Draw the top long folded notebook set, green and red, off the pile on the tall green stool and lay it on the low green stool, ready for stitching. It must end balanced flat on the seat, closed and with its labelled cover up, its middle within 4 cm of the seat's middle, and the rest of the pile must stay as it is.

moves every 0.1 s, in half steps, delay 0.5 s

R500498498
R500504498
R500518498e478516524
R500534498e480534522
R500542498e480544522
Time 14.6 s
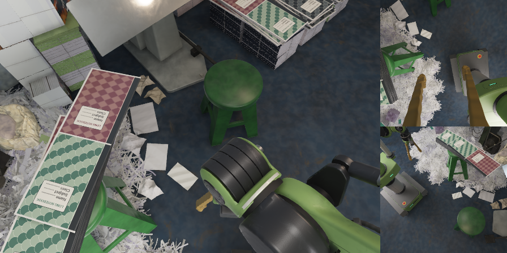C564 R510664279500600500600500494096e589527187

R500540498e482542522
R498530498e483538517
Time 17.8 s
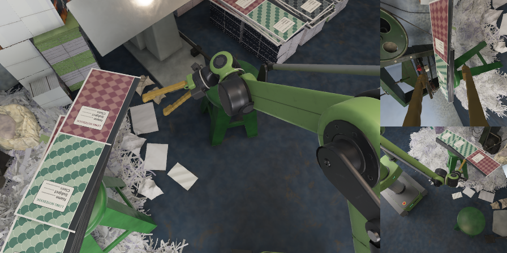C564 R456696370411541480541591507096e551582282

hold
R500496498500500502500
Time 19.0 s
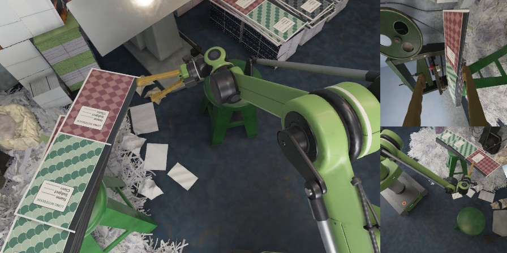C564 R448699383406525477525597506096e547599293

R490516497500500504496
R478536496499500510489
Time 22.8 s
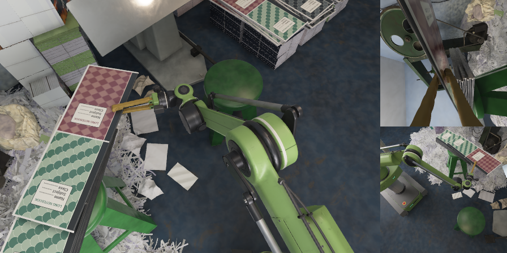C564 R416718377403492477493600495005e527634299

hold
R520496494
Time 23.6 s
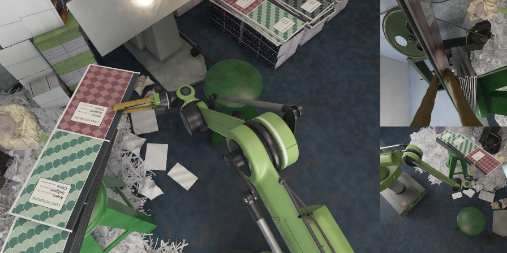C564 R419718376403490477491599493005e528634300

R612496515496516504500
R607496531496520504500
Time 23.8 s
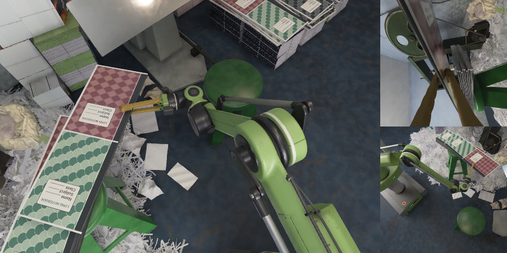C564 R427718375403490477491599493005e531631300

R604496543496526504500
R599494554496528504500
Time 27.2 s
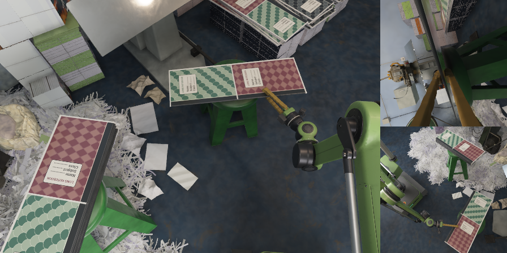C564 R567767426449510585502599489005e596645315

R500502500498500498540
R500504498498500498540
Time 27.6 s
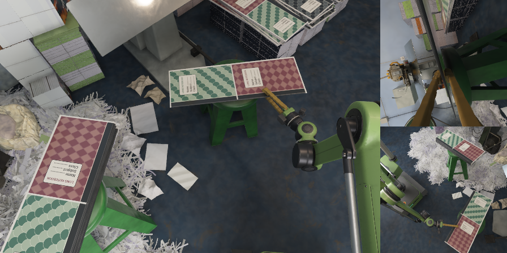C564 R567768426449510585504599491008e596645315

R500504500498500498500
R502502498498498498520
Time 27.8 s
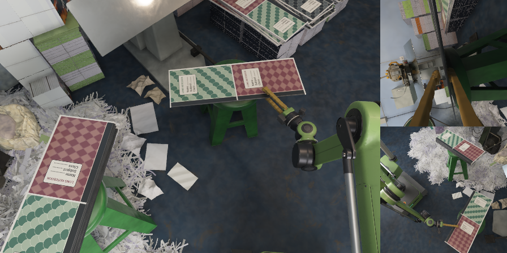C564 R567768426449511585505599490024e595645315

R507498487498492498500
R514496475500486498510
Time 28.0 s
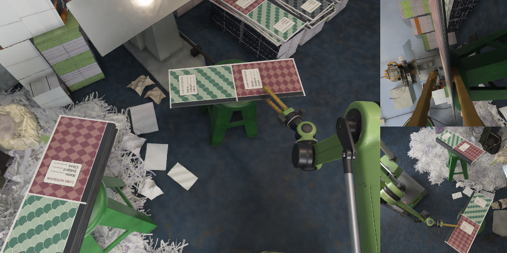C564 R567769426449512585506599489042e595645315

R523496458500478500500
R529494443500472500511
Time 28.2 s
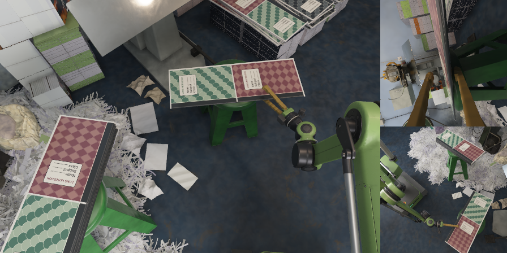C564 R567769426449513585506599488059e595645315

R534490433500468500500
R534486431500468500508
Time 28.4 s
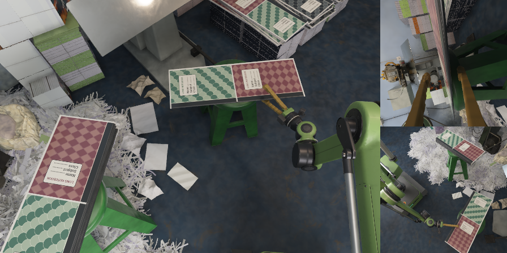C564 R567770426449514585507599488074e596645315

R536476433500470500500
R533464437500472500500
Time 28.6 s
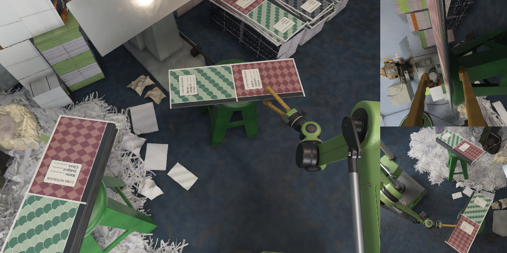C564 R569770422444515581509599488082e598645315

R526466450500478500500
R517476466500486502500
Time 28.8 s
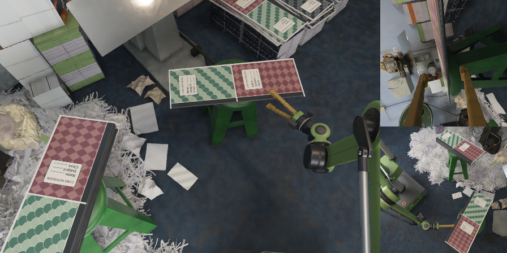C564 R573769416436515575510599489089e604644314

R509486483
hold
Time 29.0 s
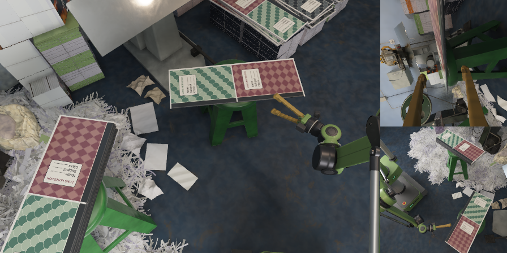C564 R577768409428515567511599490094e611643313

hold
hold
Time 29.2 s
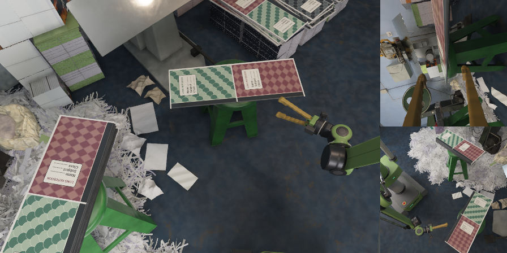C564 R580763401421515559512599491094e618638310

hold
hold
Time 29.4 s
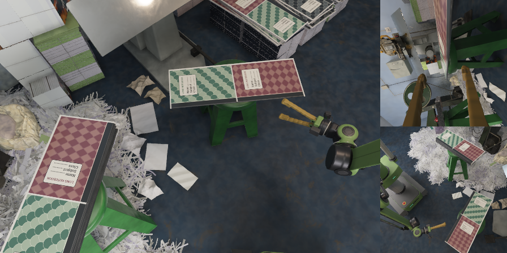C564 R582762399419514557512599491094e619637309

hold
hold
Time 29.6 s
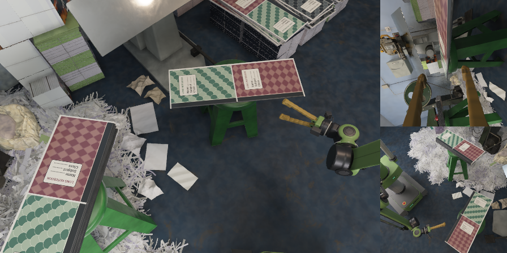C564 R582762399419514557512599491094e619637309

hold
hold
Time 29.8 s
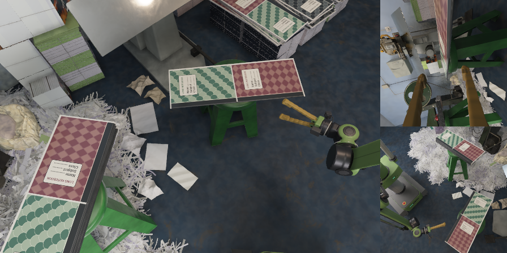C564 R582762399419514557511599491094e619637309

hold
hold
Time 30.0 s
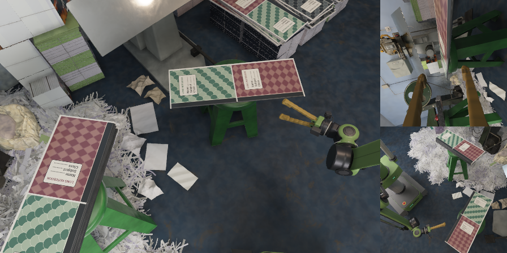C564 R582762399419514557511599491094e619637309

hold
hold
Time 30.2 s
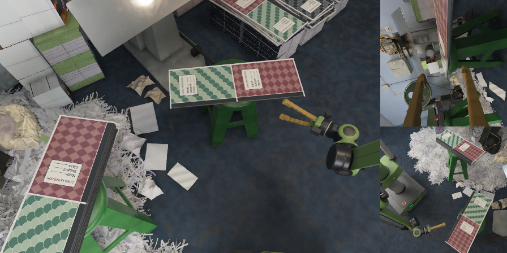C564 R582762399419514557511599491094e619637309

hold
hold
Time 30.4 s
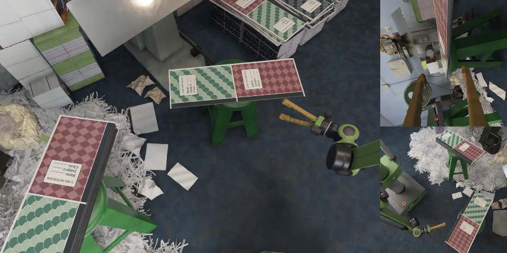C564 R582762399419514557511599491094e619637309

hold
hold
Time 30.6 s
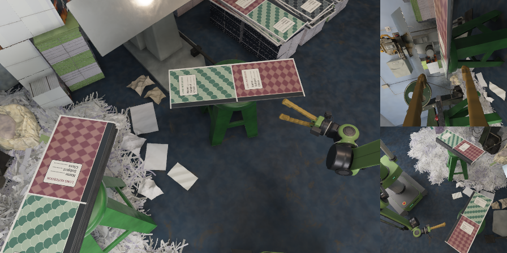C564 R582762399419514557511599491094e619637309

hold
hold
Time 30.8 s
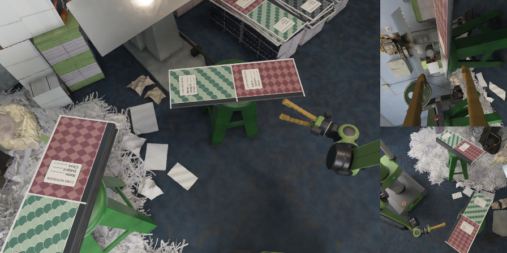C564 R582762399419514557511599491094e619637309

hold
hold
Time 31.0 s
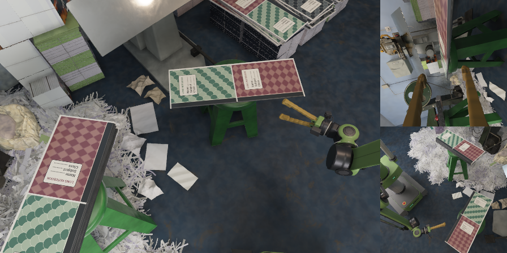C564 R582762399419514557511599491094e619637309

done
